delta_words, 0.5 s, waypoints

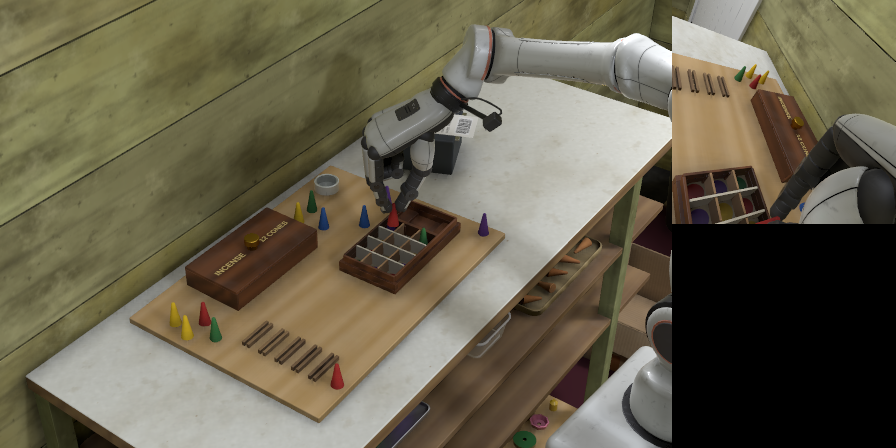R 75 1070 1519, -6 100 0, -99 -6 -16, 0, tips 21 54 176, 23 77 178, 9 63 90, -14 59 81, -31 59 73. Camera 1182, -1 59 81, 100 2 0

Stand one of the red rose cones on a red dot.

R right 26 down 16 away 11 tipright 1t502515495i503486495m500502498r500502499l500501499
